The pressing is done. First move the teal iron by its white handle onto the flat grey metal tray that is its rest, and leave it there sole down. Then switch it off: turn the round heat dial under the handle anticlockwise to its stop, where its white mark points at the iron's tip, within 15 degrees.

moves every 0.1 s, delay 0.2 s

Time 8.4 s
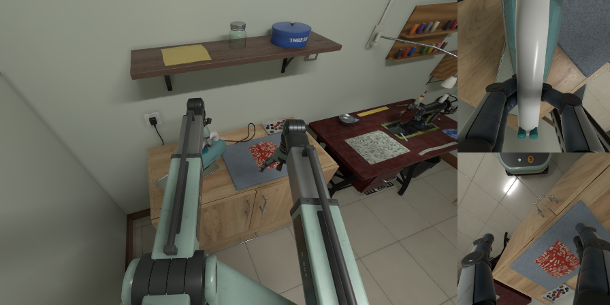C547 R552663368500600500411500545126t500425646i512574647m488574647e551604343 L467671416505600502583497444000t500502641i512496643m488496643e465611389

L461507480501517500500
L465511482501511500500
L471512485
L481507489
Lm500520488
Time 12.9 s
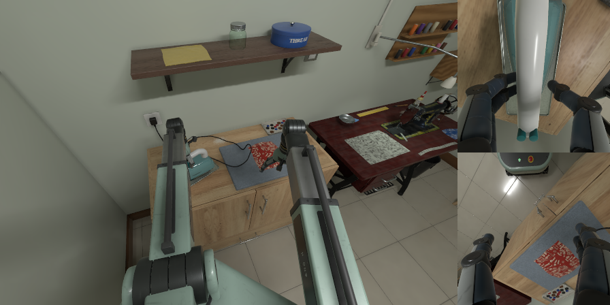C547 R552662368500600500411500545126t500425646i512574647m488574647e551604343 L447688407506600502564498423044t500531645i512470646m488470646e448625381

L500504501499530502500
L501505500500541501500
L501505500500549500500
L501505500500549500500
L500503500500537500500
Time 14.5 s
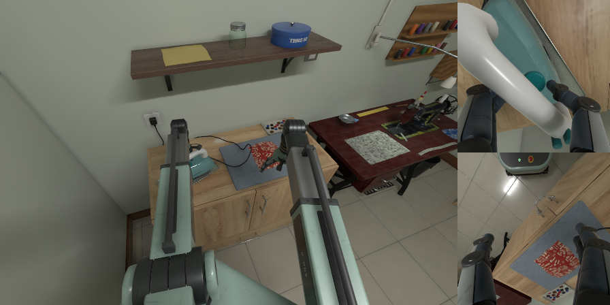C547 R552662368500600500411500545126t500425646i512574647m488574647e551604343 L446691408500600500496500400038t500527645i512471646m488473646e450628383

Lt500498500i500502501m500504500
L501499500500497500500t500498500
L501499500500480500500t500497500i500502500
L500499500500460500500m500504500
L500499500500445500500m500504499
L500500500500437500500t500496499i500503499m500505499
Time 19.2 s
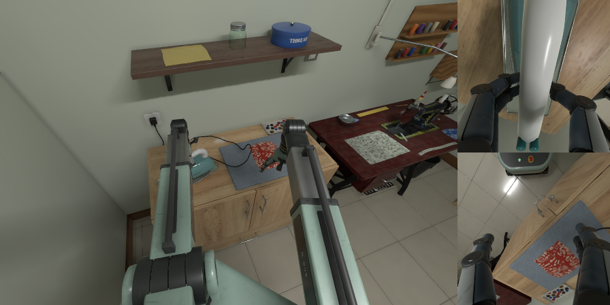C547 R552662368500600500411500545126t500425646i512574647m488574647e551604343 L446691408500600500573500432031t500525645i512476646m488476646e450628383

L500500499500463500500t500498500i500501500m500502500
Lt500502500i500498500m500498500
Lt500504500i500496500m500496500
Lt500505500i500495500m500495500
hold
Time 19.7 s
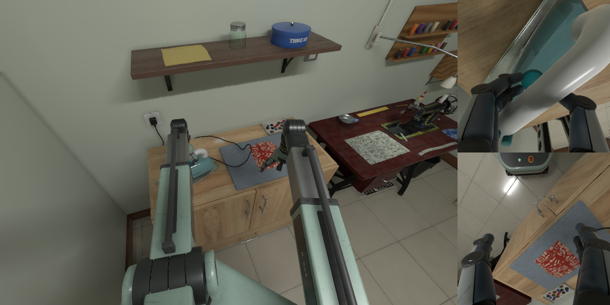C547 R552662368500600500411500545126t500425646i512574647m488574647e551604343 L446691408500600500598500483032t500525646i512476646m488476647e450628383

Li500499500m500496500
Lt500503500
Lm500497501
Lm500497501
L501499500t500500501
Lt500499500
hold
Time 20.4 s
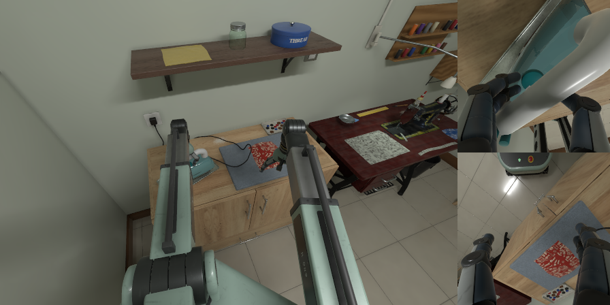C547 R552662368500600500411500545126t500425646i512574647m488574647e551604343 L446691408500600500599500485042t500531645i512472646m488472646e450628383

hold
L500498500500518500500t500504500i500496500m500493500
L500497500500536500500t500506500i500494500m500490500
L500494500500549500500t500506500i500493500m500490500
L500491500500552500500t500505500i500494500m500496500
L501484500500544500500t500505500i500494500m500498500
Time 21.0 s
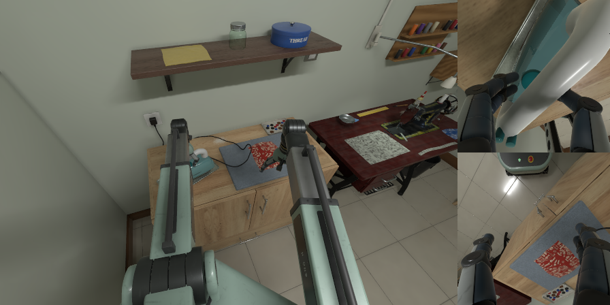C547 R552662368500600500411500545126t500425646i512574647m488574647e551604343 L446691408500600500593500464051t500534645i512468646m488464647e450627383

L501476500500533500500t500507500i500494500m500497500
L501464500500520500500t500517500i500484500m500486500
L501454499m500486500
L500446499t500510500
L501441497
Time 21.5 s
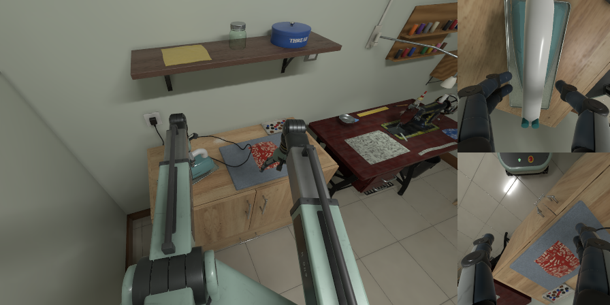C547 R552662368500600500411500545126t500425646i512574647m488574647e551604343 L446682408500600500565500424077t500548646i512454647m488454647e450622383

L502442489i500498500
L504446479
L506455466
L508465458
L508475460
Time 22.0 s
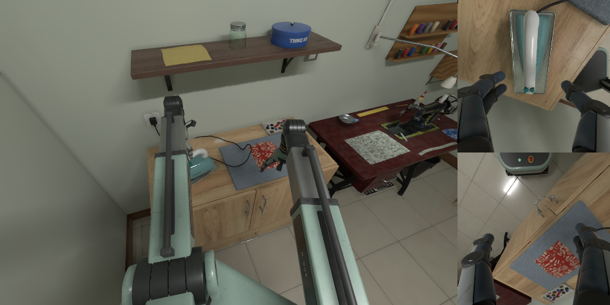C547 R552662368500600500411500545126t500425646i512574647m488574647e551604343 L447659402500600500563500423090t500554646i512447646m488447647e451601378

L506483467
L504489479
hold
hold
hold
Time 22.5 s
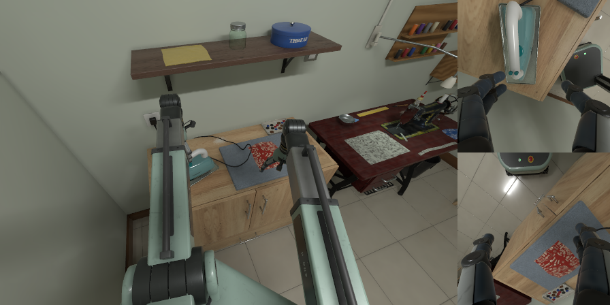C547 R552662368500600500411500545126t500425646i512574647m488574647e551604343 L449652391500600500563500423090t500554646i512447646m488447647e453596367

hold
hold
hold
L501500500
hold
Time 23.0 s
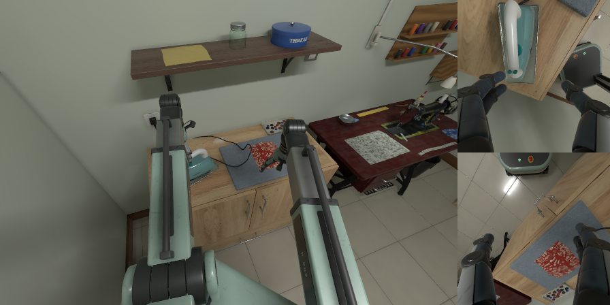C547 R552662368500600500411500545126t500425646i512574647m488574647e551604343 L449652390500600500563500423090t500554646i512447646m488447647e453596366

hold
hold
L500499500
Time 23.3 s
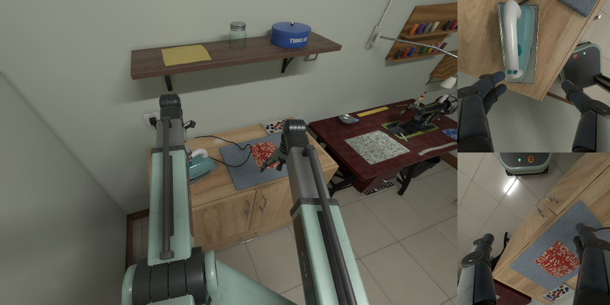C547 R552662368500600500411500545126t500425646i512574647m488574647e551604343 L449652390500600500563500423090t500554646i512447646m488447647e453596366

done
